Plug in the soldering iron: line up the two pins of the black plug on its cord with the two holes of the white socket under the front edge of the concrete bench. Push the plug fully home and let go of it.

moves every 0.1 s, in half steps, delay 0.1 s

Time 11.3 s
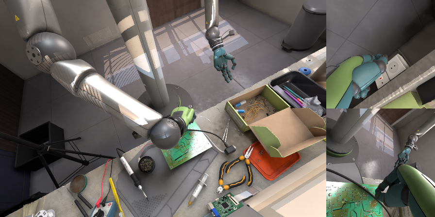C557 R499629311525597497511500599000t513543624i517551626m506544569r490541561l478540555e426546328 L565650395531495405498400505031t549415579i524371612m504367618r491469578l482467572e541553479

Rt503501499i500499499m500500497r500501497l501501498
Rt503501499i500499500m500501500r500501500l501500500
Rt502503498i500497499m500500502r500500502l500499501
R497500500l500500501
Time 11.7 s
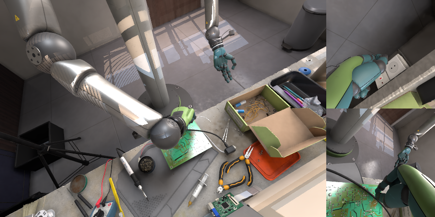C557 R499629311525597497511500599000t513542624i517552626m506544565r490542558l479541553e426546328 L565650395531495405498400505031t549415579i524371612m504367618r491469578l482467572e541553479

R487500500500498497500t501498499i500502500m500499504l501499502
R474500500499496494500t501491500i498509500m500500506r500501503l501499504
R464502500499494492500t501488500i498512500m500500506r500498506l500499503
R455504502500492490500l500500503 Lt500500501
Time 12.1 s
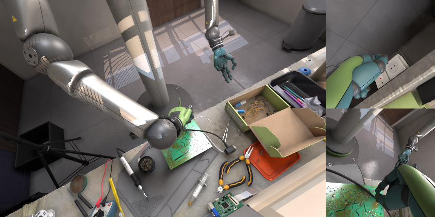C557 R497629311527596497509500600000t514539623i517554626m506543570r490542561l479540555e423546328 L565650395531495405498400505030t549414579i524371612m504367618r491469578l482467572e541553479

R443504501502490488500t500495501i499505500m500500502l500500502
R433504501500488487500
R429504503500488487500t501501500
R429506503501488486500t501501500l500499501e440490501
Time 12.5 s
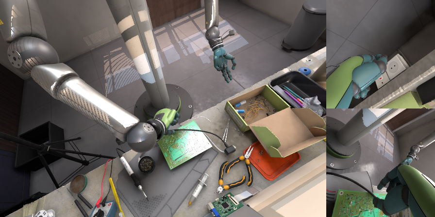C557 R485630311536593500502500600009t514529624i516564626m506544574r490540566l479540559e411546329 L565650395530495405498400505031t549414580i524371612m504367618r491469578l482467572e541553479

R430510501501488486500
R442520500499490489500
R466534501499494494500t500501500
R487542500
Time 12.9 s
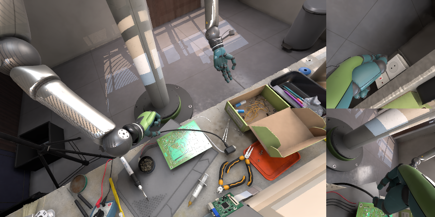C557 R471632312544590503493500600008t515530624i516564626m506544574r490540566l478539560e400545330 L565650395530495405498400505031t549414580i524371612m504367618r491469578l482467572e541553479

R502538501
R504530501500500500500
R506518499
R504510501
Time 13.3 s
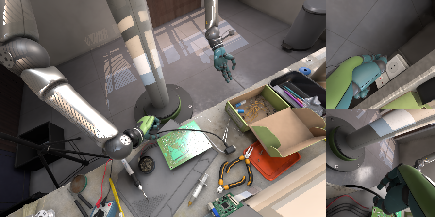C557 R470640312545589504492500600007t515531624i516564626m506544574r490540566l478539560e405547331 L565650395531495405498400505031t549414580i524371612m504367618r491469578l482467572e541553479

hold
hold
hold
R501502498t500503500i500496500
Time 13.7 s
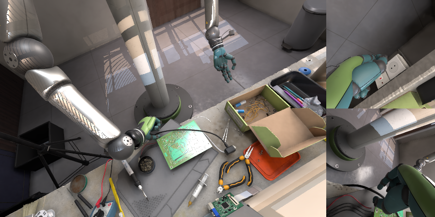C557 R470642312545589503492500600007t515531624i516564626m506544574r490540566l478539560e406548332 L565650395531495405498400505031t549415580i524371612m504367618r491469578l482467572e541553479

R502504497t500504500
Ri500495500
Rt500503500i500495500 Lt500500499
Rt500503500i500495500
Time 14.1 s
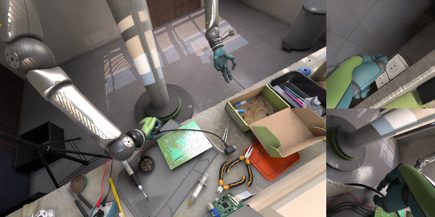C557 R470642312545589503492500600002t515535624i516559626m506544574r490540566l478539560e407548332 L565650395531495405498400505031t549415580i524371612m504367618r491469578l482467572e541553479

Rt500503500i501495500
Rt500504500i501495499
hold
R500496500t500504500i501495499
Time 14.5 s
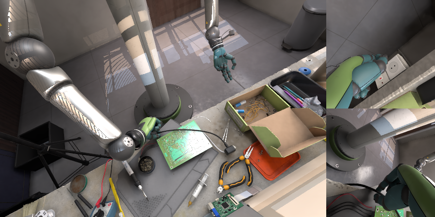C557 R471642312545589503492500600000t515538624i517554626m506544574r490540566l478539560e407548332 L565650395531495405498400505031t549414579i524371612m504367618r491469578l482467572e541553479

R500490500t500504500
R502486501t500505500
R503482500t500507499i501494498
R503478500t500507499
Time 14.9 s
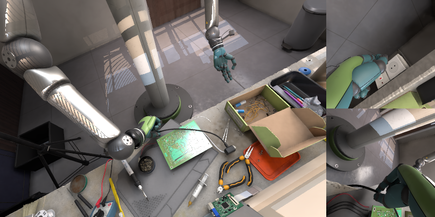C557 R471640312545589503492500600000t515539625i517554626m506544574r490540566l478539560e406547331 L565650395531495405498400505031t549415579i524371612m504367618r491469578l482467572e541553479

R503478500t500508497i501491497
R502480501t502519492i503480492m500500497r500501498l501501498
R502484501t503529485i505469484r500500497
R500492500t504532484i507468483m500500497l501501497
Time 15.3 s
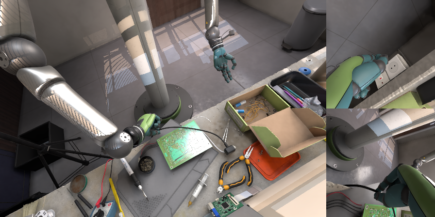C557 R471635312545589503492500600000t515542625i517552626m506544573r490540565l479539559e403546331 L565650395531495405498400505031t549415579i524371612m504367618r491469578l482467572e541553479

Ri506469483m500500497r500500497
Rm500500497r500500497l500500498
Rm500500497r500500497l500500498 Lt499501501
Rm500500497r500500497l500500498
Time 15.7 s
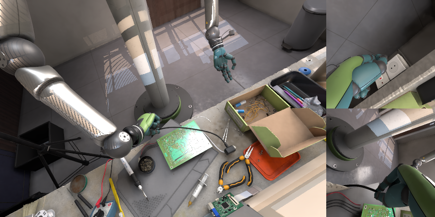C557 R471635312545589503492500600000t515542624i517551626m507544569r490540561l479540556e402546331 L565650395531495405498400505030t549414579i524371612m504367618r491469578l482467572e541553479

Rm500500497l500501498 Lt500500501
Rm500500497r500501497l500501498
Rm500500497l500501498 Lt501499500
Rl500501498 Lt500500499
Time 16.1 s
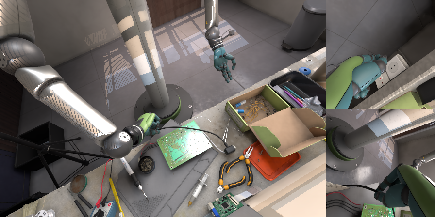C557 R471635312545589503492500600000t515542624i517551626m507544565r490541558l478541553e402546331 L565650395531495405498400505031t549415580i524371612m504367618r491469578l482467572e541553479

Rm500501498r500501499 Lt500500499
Rl500501499
Rr499501499
Rr499501499
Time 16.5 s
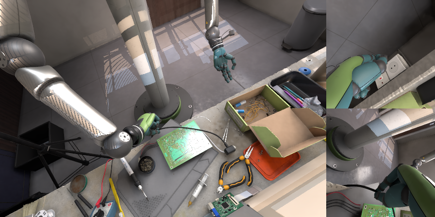C557 R471635312545589503492500600000t515542624i517551626m507545563r490542557l478542551e402546331 L565650395531495405498400505031t549415579i524371612m504367618r491469578l482467572e541553479

hold
Rr500501499
hold
hold
